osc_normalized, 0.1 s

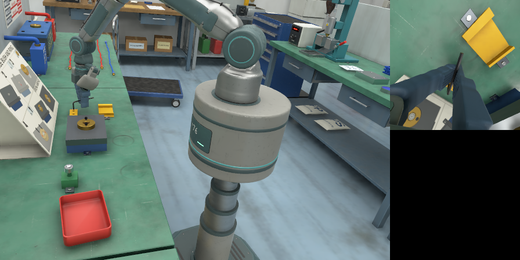R 471 -452 33, 3 4 -100, -30 95 3, 0. Camera 677 834 620, -45 -76 -47, -88 45 12

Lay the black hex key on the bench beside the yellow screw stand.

[0.000, 0.001, -0.017, 0.000, 0.000, 0.000, 1.00]
